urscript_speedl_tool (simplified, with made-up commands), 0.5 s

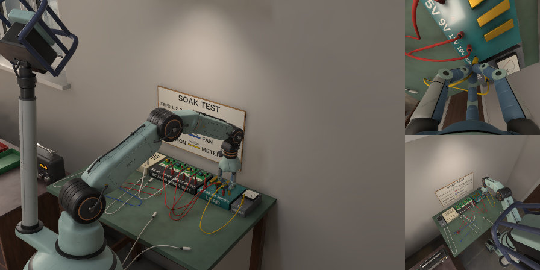R 146 1024 1555, 1 100 0, 100 -1 -9, 2, tips 0 -8 147, 8 4 147, -8 5 147. Base. Camera 1131, 1 45 89, 100 -3 0

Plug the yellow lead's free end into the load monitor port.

speedl(in_tool([-0.004, -0.004, 0.010, 0.00, 0.00, 0.00]), a=5)
rq_move(254)
set_thumb([0.000, 0.000, 0.000])
set_index([0.000, 0.000, 0.000])
set_middle([0.000, 0.000, 0.000])
set_base([0.000, 0.000, 0.000])
